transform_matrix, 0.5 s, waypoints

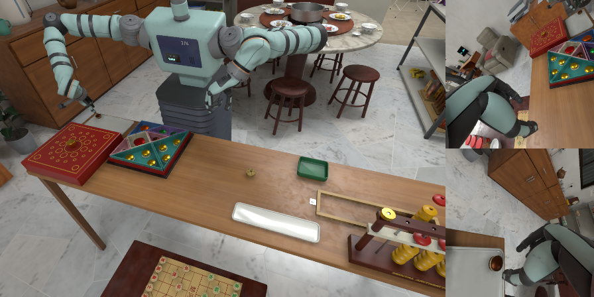R 310 -402 60, -21 21 -95, -70 -71 0, 23, tips 12 15 104, 13 64 105, 6 37 62. L 458 293 302, 0 0 -100, -61 80 0, 23, tips 13 -14 104, 12 -65 105, 5 -36 62. Base. Camera 1030 500 727, -68 -23 -70, -32 95 -1
right matrix: 0.679 -0.703 -0.209 0.310 -0.671 -0.711 0.211 -0.402 -0.297 -0.003 -0.955 0.060; gripper: 0.023; thumb: 0.012 0.015 0.104; index: 0.013 0.064 0.105; middle: 0.006 0.037 0.062
left matrix: -0.795 -0.606 -0.003 0.458 -0.606 0.795 -0.002 0.293 0.003 0.001 -1.000 0.302; gripper: 0.023; thumb: 0.013 -0.014 0.104; index: 0.012 -0.065 0.105; middle: 0.005 -0.036 0.062
base: 0.000 0.000 0.000

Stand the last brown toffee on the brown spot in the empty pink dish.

right matrix: 0.674 -0.709 -0.207 0.309 -0.678 -0.705 0.208 -0.400 -0.293 0.000 -0.956 0.037
left matrix: -0.796 -0.605 -0.002 0.457 -0.605 0.796 -0.002 0.294 0.003 0.000 -1.000 0.302
